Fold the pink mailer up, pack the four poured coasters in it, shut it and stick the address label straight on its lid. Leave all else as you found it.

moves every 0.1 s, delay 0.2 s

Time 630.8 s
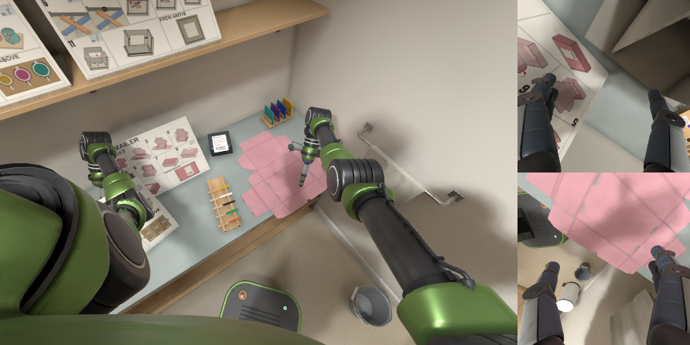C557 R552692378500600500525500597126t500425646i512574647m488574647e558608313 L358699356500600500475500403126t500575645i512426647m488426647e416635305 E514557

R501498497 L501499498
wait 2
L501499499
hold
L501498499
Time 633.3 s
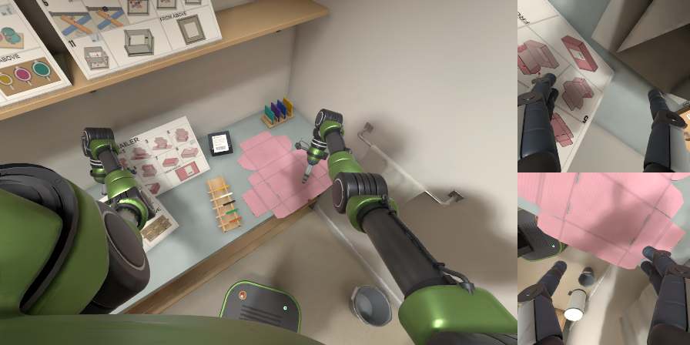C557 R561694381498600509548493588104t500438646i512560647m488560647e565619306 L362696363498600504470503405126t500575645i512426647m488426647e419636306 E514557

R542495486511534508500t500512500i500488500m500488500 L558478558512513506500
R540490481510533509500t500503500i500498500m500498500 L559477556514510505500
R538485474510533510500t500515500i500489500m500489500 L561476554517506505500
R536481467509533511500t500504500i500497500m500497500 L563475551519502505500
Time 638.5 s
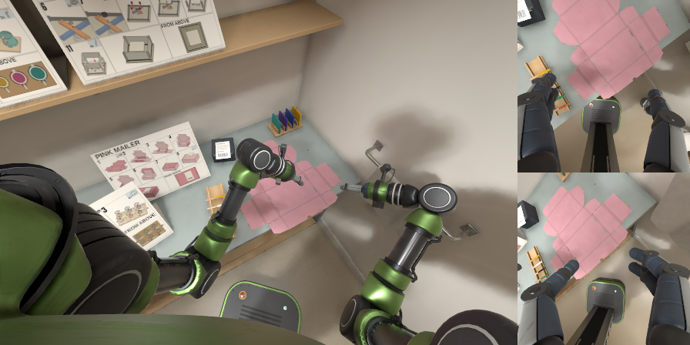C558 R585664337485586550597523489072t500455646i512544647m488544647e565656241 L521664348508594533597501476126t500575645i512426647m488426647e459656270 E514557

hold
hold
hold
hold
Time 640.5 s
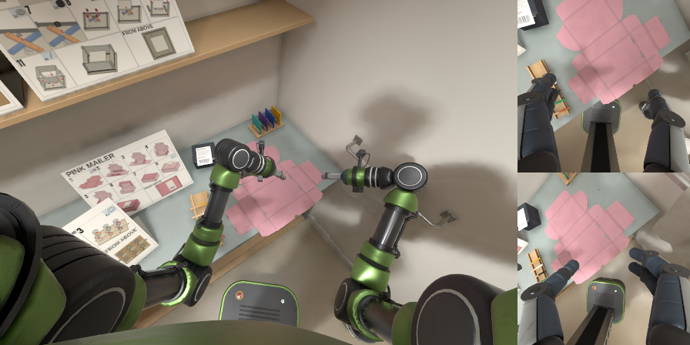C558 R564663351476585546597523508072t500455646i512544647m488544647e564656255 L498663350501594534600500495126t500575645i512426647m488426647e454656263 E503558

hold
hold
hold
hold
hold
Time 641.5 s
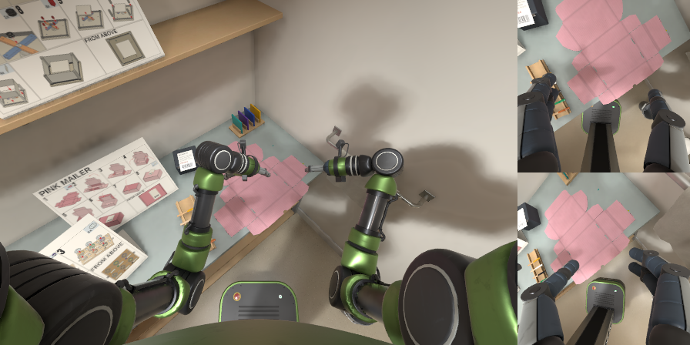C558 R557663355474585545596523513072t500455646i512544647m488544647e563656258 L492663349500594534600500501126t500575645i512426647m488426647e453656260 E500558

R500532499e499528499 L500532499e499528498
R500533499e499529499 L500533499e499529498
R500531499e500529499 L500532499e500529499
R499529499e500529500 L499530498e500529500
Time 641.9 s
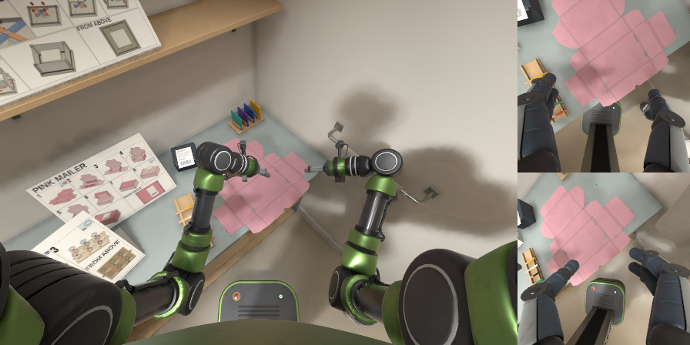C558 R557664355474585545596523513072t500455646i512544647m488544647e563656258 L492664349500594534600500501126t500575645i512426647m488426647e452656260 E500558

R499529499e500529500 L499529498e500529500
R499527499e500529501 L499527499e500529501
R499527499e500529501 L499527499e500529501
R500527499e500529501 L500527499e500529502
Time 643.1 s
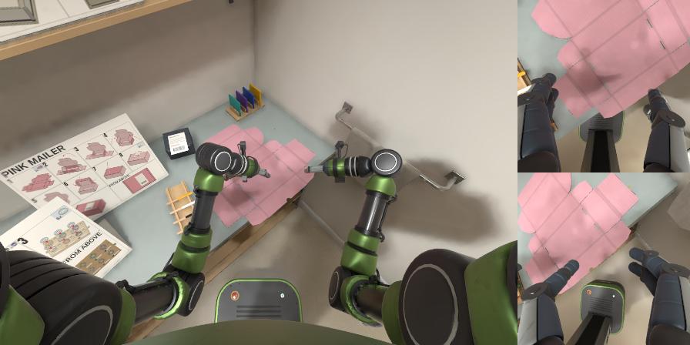C558 R557664355474585545596523513072t500455646i512544647m488544647e563656258 L492664349500594534600500501126t500575645i512426647m488426647e452656260 E500558

hold
hold
hold
hold
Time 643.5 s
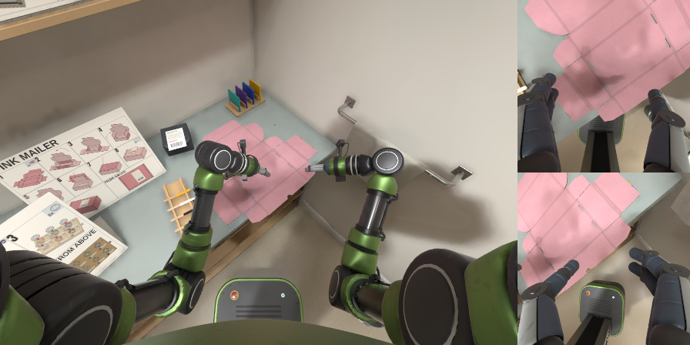C558 R557663355474585545596523513072t500455646i512544647m488544647e563656258 L492662349500594534600500501126t500575645i512426647m488426647e453656260 E500558

R490507518500501499500t500503495i500496494m500496494 L508513483500501498500
R482513538501503498500t500511484i500488484m500488484 L517526468500501497500
R474518555502504497500t500512484 L524538454500501495500
R471520560502504496500t500511488i500490489m500490489 L527541450500501495500
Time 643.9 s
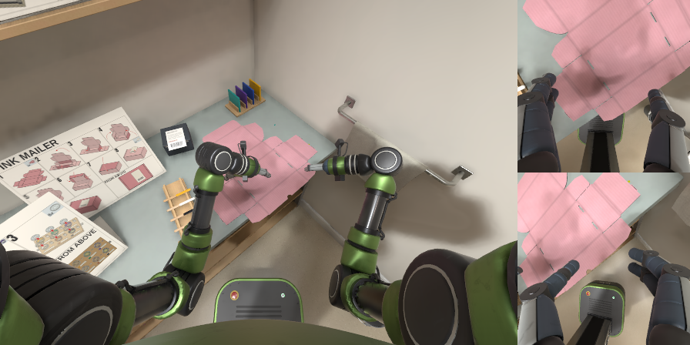C558 R555664359475585545597522512062t500459641i512538642m488538642e563656261 L494665346501594534600499500126t500575645i512426647m488426647e452656256 E500558

R470521563502504496500t500502500i500500499m500500499 L526543450500502495500
R470521563502504496500t500509497i500494498m500494498 L525544453501502495500
R470521564503505496500t500504499i500496499m500496499 L519545464
R470521564503505496500t500509494i500494496m500494496 L512543476500501497500
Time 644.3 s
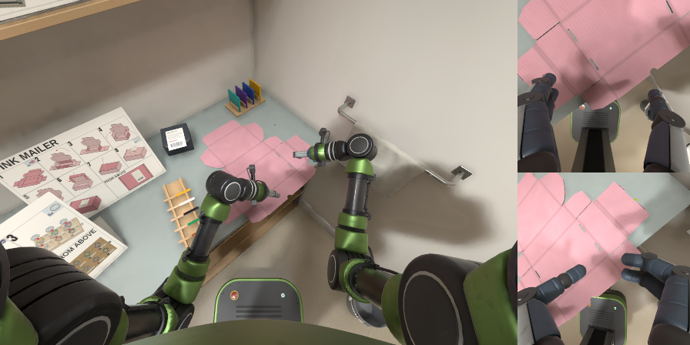C558 R547671378480586547598518509045t500469632i512531632m488531632e562653273 L503679331506594534600494499126t500575645i512426647m488426647e445657240 E500558

R470521564503505496500t500499500i500499500m500499500 L505532487
R470521564502504496500t500499500
R470521564502504497500t500497502
R470521564502504497500
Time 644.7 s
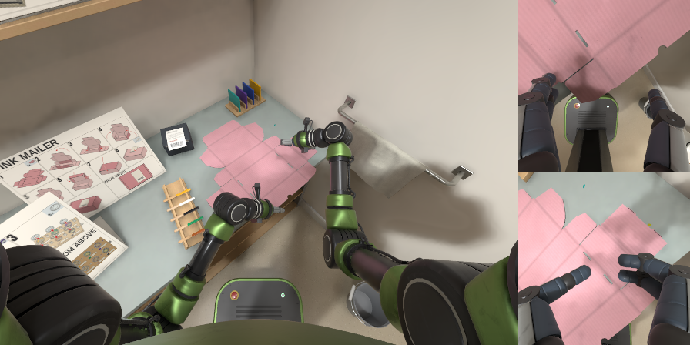C558 R537679401487586550599513504036t500473629i512527631m488527631e560648286 L506690325508594534600492498126t500575645i512426647m488426647e441656234 E500558

R471522562503505497500
R472524558503504496500
R479530544
R486533528502502498500
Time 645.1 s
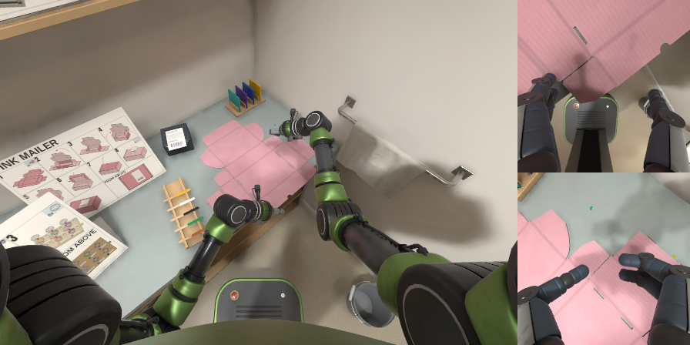C558 R529685418491585552599511500038t500472630i512527631m488527631e556638303 L506690325509594534600492498126t500575645i512426647m488426647e441656233 E500558

R494527513
hold
R500506501
hold
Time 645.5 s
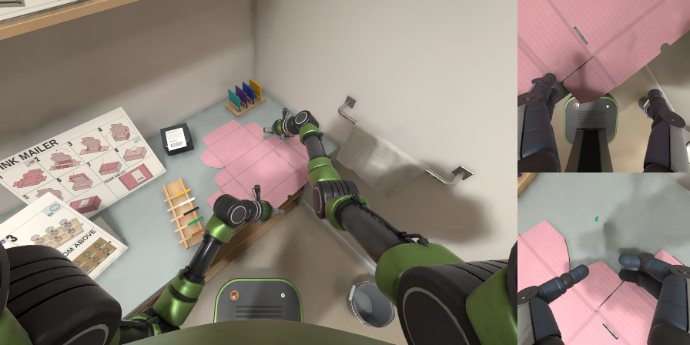C558 R526694425493585553600509498038t500472630i512527631m488527631e553630311 L506690325509594534600492498126t500575645i512426647m488426647e441656233 E500558

hold
hold
hold
hold
L501500500
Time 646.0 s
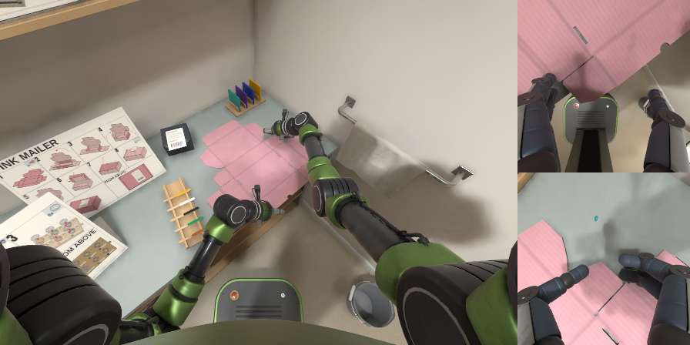C558 R525694426493584553600509498038t500472630i512527631m488527631e553630311 L506690325509594534600492498126t500575645i512426647m488426647e441656233 E500558

hold
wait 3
R500506498 L500506499
R500512497 L500512500
R499515496 L499515501
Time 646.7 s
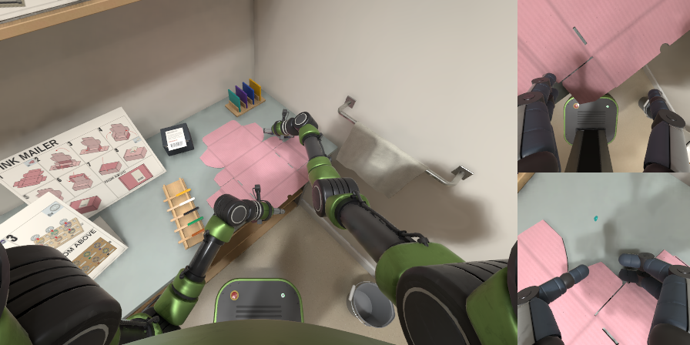C558 R525694426493584553600509498038t500472630i512527631m488527631e553630311 L506691325509594534600492498126t500575645i512426647m488426647e441656233 E500558

R499513496 L499513502
R499508493 L500509504
R500503491 L500504506
R504503487 L499502505
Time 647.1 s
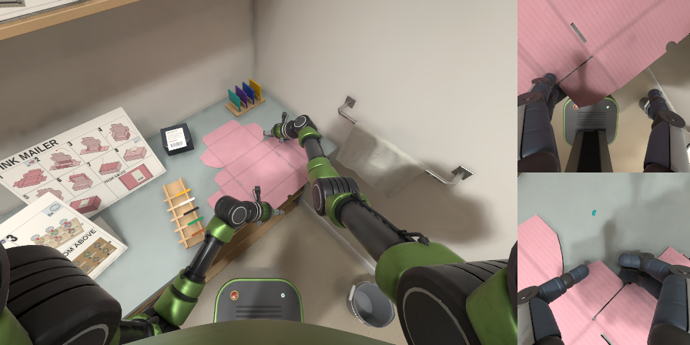C558 R525698425493584553600509498037t500472630i512527631m488527630e553629312 L506695326509594534600492498126t500575645i512426647m488426647e441656233 E500558

R510503486 L497502503
R516503484 L496501500
R520503481 L496501498m500503501
R520503481 L493501500m500504502
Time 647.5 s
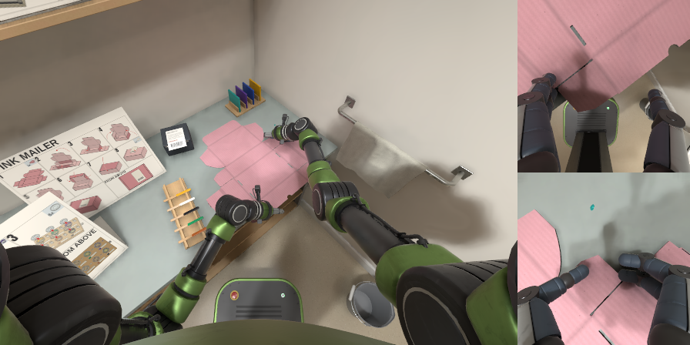C558 R527698423493584554600509499037t500472630i512527631m488525630e554633308 L506695327508594534600492498126t500575645i512426647m488423645e442656234 E500558

R519503483m500504502 L490501503m500505502
R518503485 L486501507
R518503485m500505503 L484501510m500507503
R518504485 L483501512
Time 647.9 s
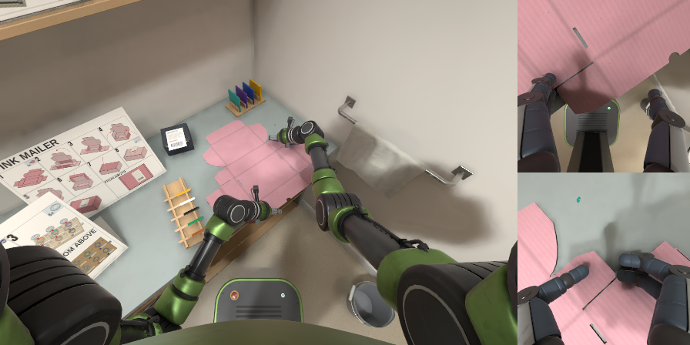C558 R533698418493584553600509499036t500472630i512527631m488524629e557638303 L503695328508594534600492498126t500575645i512426647m488423645e442656234 E500558

R518504484m500505503 L482501514
R518504482 L482501515m500506502
R518504481m500506503 L482502515m500506502
R517504479 L481502515
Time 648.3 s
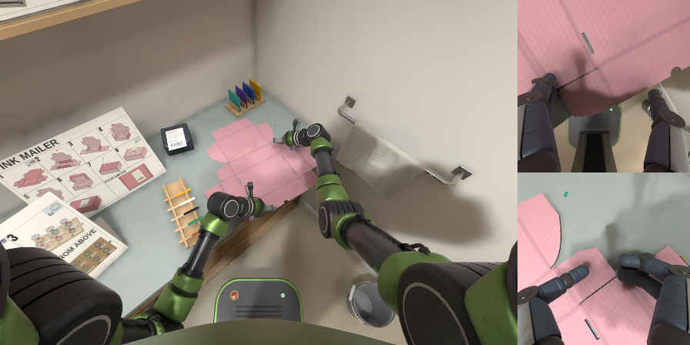C558 R538698415494584554600509499036t500472630i512527631m488525630e559641298 L498695331508594534600493498126t500575645i512426647m488425647e444657235 E500558

R515504478m500506503 L480501514
R512504476 L479502514
R510504475 L478502514
R508505474 L478502514
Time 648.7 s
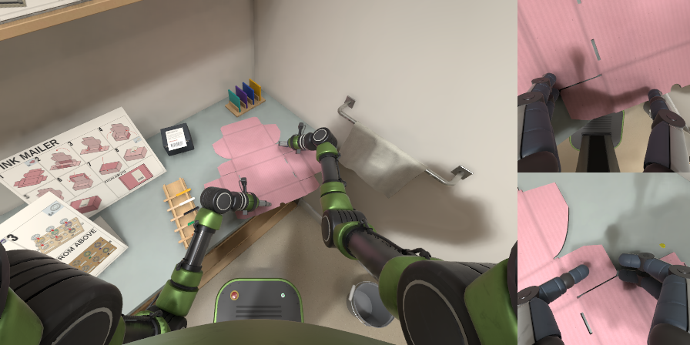C558 R543698409494584554600508499038t500472630i512527631m488527631e560645293 L492695336507594534600493498126t500575645i512426647m488428647e445657236 E500558

R505505474m500503502 L477502514m500502501
R502505476 L476502516
R500505478 L476502518m500501501
R498505481m500502502 L476502520m500501501
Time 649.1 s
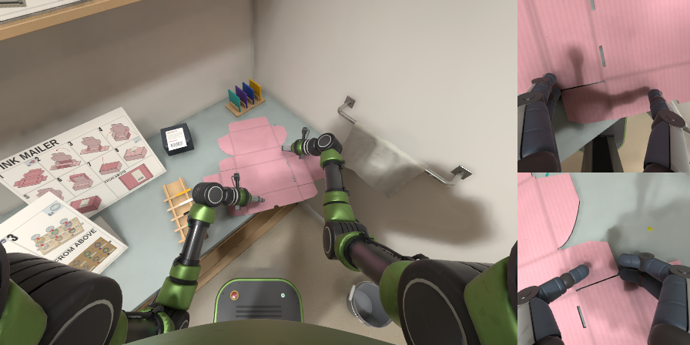C558 R546698402494584554600508499038t500472630i512527631m488528631e561648285 L486695340507594534600493498126t500575645i512426647m488428647e447657239 E500558

R497505484 L478502521m500501501
R497505485m500501501 L480502520m500502501
R498504486m500500501 L483502519
R499504486 L486502516
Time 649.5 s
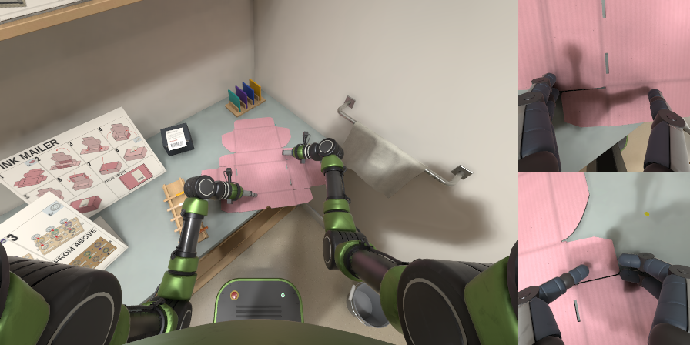C558 R545698398494584554600508499038t500472630i512527631m488528631e561650281 L479695346508594534600492498126t500575645i512426647m488426647e448657244 E500558

R500503488 L490501513
R502501492 L492499508m500503501
R503497496m500500502 L494495502
R504490499 L495488499
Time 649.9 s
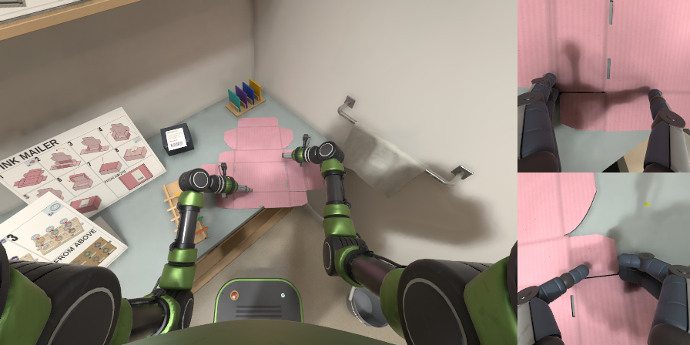C558 R545698394494584554600508499038t500472630i512527631m488527630e560652278 L475695351507594534600493498126t500575645i512426647m488425647e448657248 E500558

R504483501 L496482497m500502500
R503483501m500500499 L497483497m500499499
Lm500498499
hold
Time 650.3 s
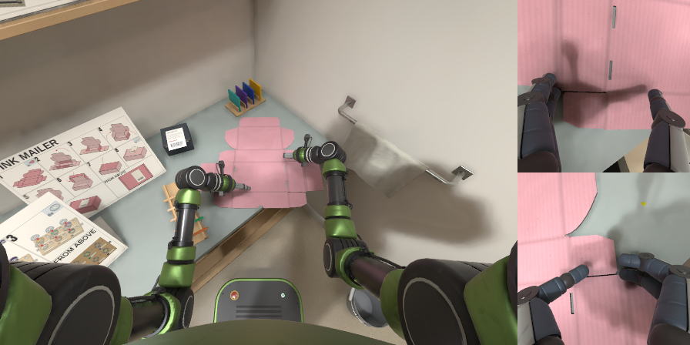C558 R546695393493584553600509498038t500472630i512527631m488527632e561651277 L473691351509594534600492498126t500575645i512426647m488429648e448657247 E500558

Rm500499499 L500498499
hold
hold
R499500504494499500500 L512500514498500501500
R499500509489498500500 L525502530495499503500
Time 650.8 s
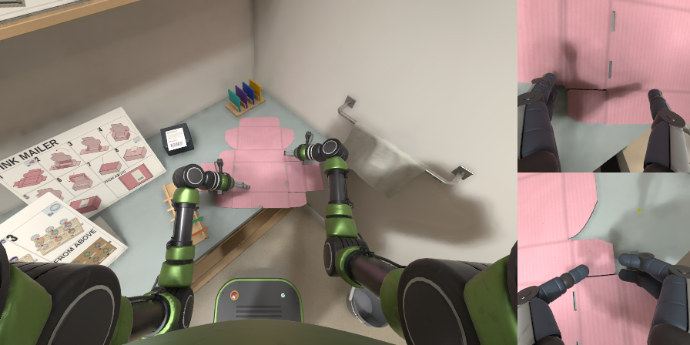C558 R547694394493584553600509498037t500472630i512527631m488526631e561651278 L473690351509594534600492498126t500575645i512426647m488426647e448657248 E500558

R498501514484497501500 L536502544492499504500
R499501516483497501500 L540503550491499504500
R499501516482496501500 L541502551491499504500
R499500514483496501500 L540503548492498504500
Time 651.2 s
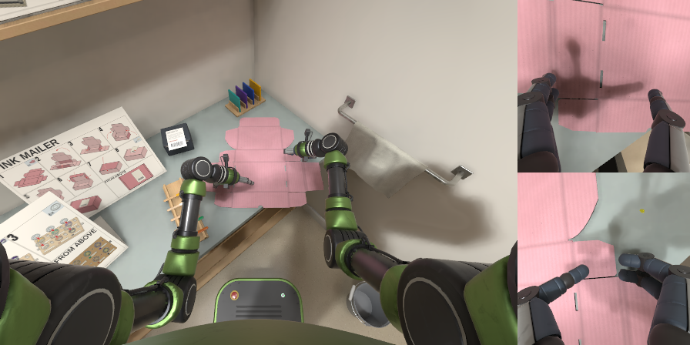C558 R546694397492591541600509500037t500472630i512527631m488526630e562647288 L482691362505596527600495499126t500575645i512426647m488426647e450655263 E500558

R499498510487497501500 L535507541493499504500
L528513532495499503500
L518519520
L509521510
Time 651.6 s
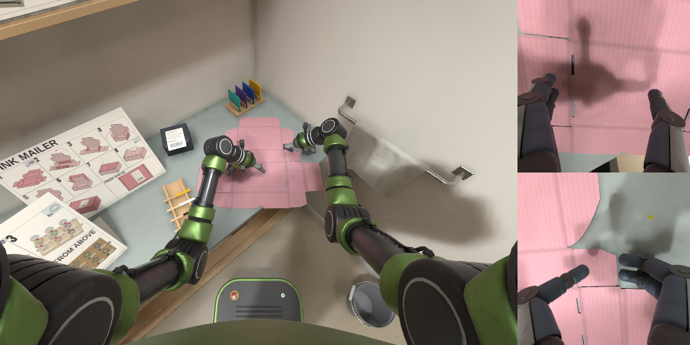C558 R546695400490596527599510501037t500472630i512527631m488526630e562640299 L492693374501598520600499501126t500575645i512426647m488426647e456650280 E500558

L503517503499500500500
hold
hold
hold
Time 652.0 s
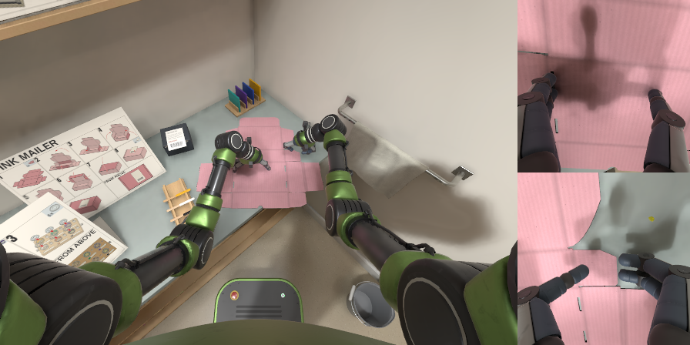C558 R546694401489596526599511502037t500472630i512527631m488526630e562639301 L495697379499598518600501501126t500575645i512426647m488424646e457648285 E500558

Lm500503502
hold
Lm500504502
hold
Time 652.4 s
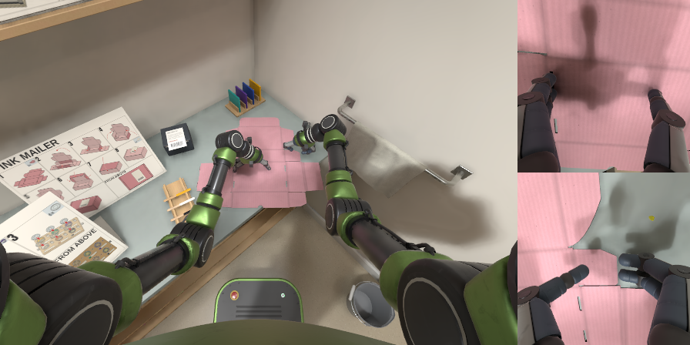C558 R546694401489596526599511502037t500472630i512527631m488526630e562639301 L495697379499599517600501502126t500575645i512426647m488424646e457648286 E500558

R499500501 Lm500505502
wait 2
Lm500506502
Lm500506503
hold
Lm500507503
hold
R500503501
R499508501 Lm500507503
R499513501 Lm500508503
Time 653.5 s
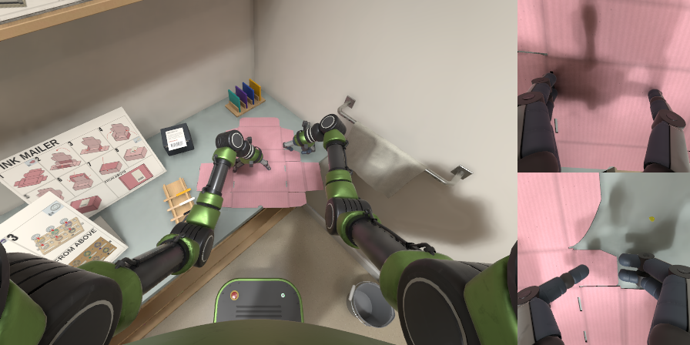C558 R546695402489596526599511502037t500472630i512527631m488526630e562639302 L495697379499599517600501502126t500575645i512426647m488424646e458648286 E500558

R499516500
R498515500
R496510500
R494505500 Lm500509503
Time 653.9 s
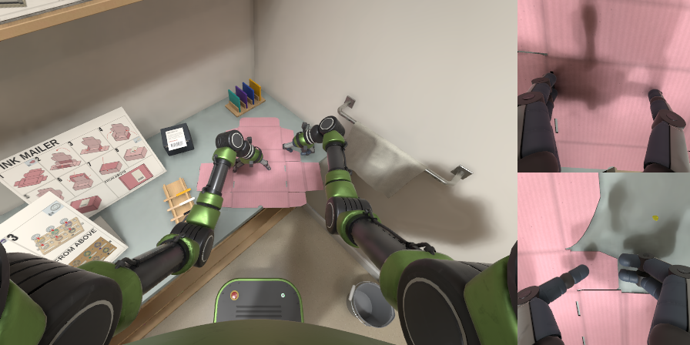C558 R545699402489596526599511502037t500472630i512527631m488526630e562638302 L495697379499599517600501502126t500575645i512426647m488425646e458648286 E500558

R493502500m500501501
R493502499 Lm500509504
hold
R495503500 Lm500510504
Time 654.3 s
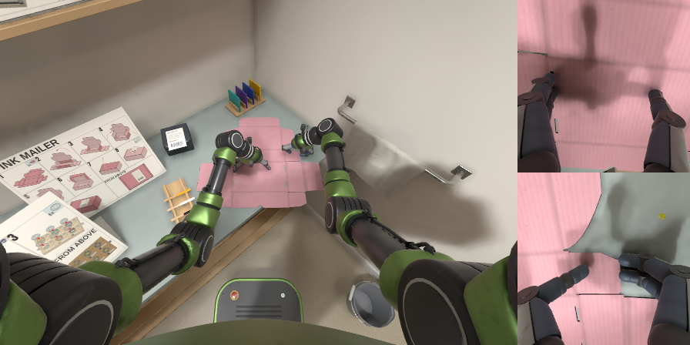C558 R544700402490596526599510502038t500472630i512527631m488529630e562638303 L495697379499599517600501502126t500575645i512426647m488425646e457648286 E500558

Rm500497501
R496503500m500496502
Rm500495502 Lm500511504
Rm500494502 Lt500499501
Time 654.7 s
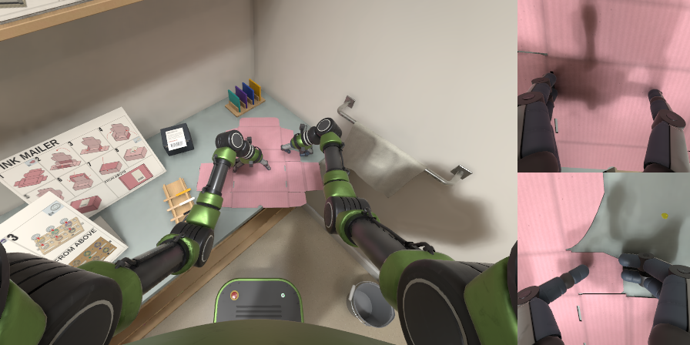C558 R544699402490596526599510501039t500472630i512527631m488530630e561638303 L495697379499599517600501502126t500575645i512426647m488425646e457648286 E500558

Rm500493501
hold
R496503500m500492501 Lm500512504
R495502500
R495499500m500491500 Lt500499500
R495497499
R495493500m500490499 Lm500513504
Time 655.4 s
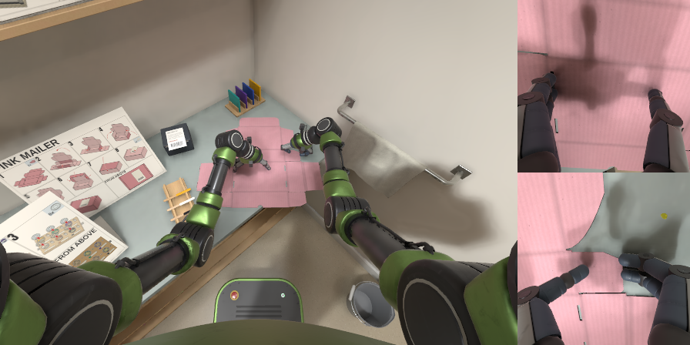C558 R544699402490596526600510501039t500472630i512527631m488530632e561638303 L495697379499599517600501502126t500575646i512426647m488425646e457648286 E500558

R494487500m500489498 Lm500513505
R492481500m500488497
R488477499m500487496
R483475499m500486495 Lm500514505
